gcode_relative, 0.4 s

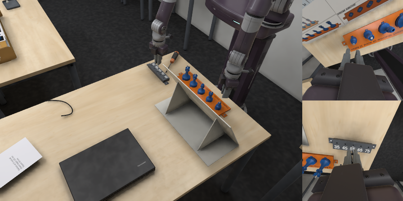R 504 -112 97, 0 0 -100, 33 -94 0, 8. L 379 293 123, 0 -1 -100, -55 -83 1, 18. Base. Camera 1100 761 942, -36 -56 -75, -85 53 0

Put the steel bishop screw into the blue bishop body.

T1 G91 G1 X-26.1 Y57.8 Z28.8 A0.3 B0.1 C-0.6 S0.0
T2 G91 G1 X-8.2 Y8.1 Z23.1 A0.3 B0.2 C0.0 S17.8
